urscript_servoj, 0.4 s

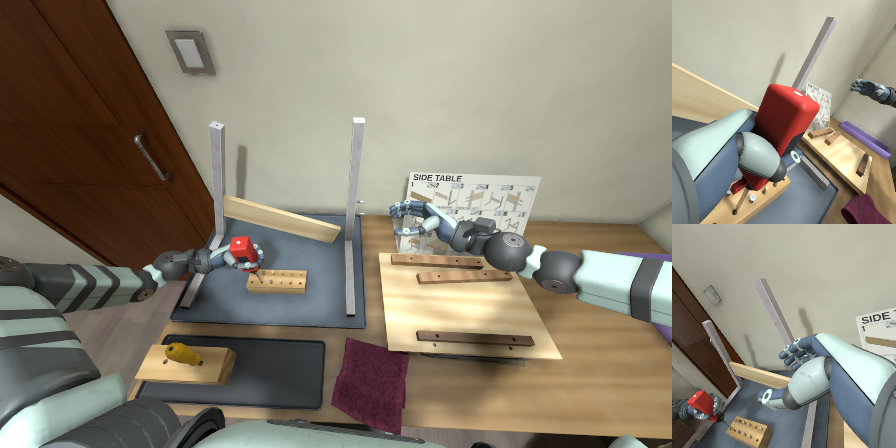R joints 138 55 19 124 -28 -3 -4, 493 -75 338, -7 97 -25, 100 7 1, 50, tips 13 8 104, 18 71 105, 4 71 105, -10 71 102. L joints 116 62 3 97 -56 -39 -11, 444 254 191, -26 -94 -23, -96 27 -2, 7, tips 17 -27 100, 18 -51 103, 4 -44 100, -9 -53 101. Torso joints 707. Base. Head 6 48. Camera 154 30 698, 65 5 -75, 10 -100 1
servoj([2.4087, 0.9545, 0.3236, 2.1627, -0.4889, -0.0455, -0.0628]) # right
rq_move(97) # right
set_thumb([0.013, 0.008, 0.104]) # right
set_index([0.018, 0.071, 0.105]) # right
set_middle([0.004, 0.071, 0.105]) # right
set_ring([-0.010, 0.071, 0.102]) # right
servoj([2.0231, 1.0772, 0.0515, 1.6986, -0.9757, -0.6747, -0.1998]) # left
rq_move(231) # left
set_thumb([0.017, -0.027, 0.100]) # left
set_index([0.018, -0.051, 0.103]) # left
set_middle([0.004, -0.044, 0.100]) # left
set_ring([-0.009, -0.053, 0.101]) # left
set_torso([0.707])
set_base([0.000, 0.000, 0.0000])
set_head([0.0968, 0.8346])

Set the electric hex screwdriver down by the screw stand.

servoj([2.4078, 0.9553, 0.3235, 2.1640, -0.4900, -0.0456, -0.0638]) # right
rq_move(96) # right
servoj([2.0100, 1.0752, 0.0582, 1.6904, -0.9780, -0.6737, -0.2027]) # left
rq_move(255) # left
set_thumb([0.023, -0.061, 0.082]) # left
set_index([0.015, -0.018, 0.087]) # left
set_middle([0.004, -0.042, 0.099]) # left
set_ring([-0.010, -0.048, 0.100]) # left
set_base([0.000, 0.000, -0.0002])
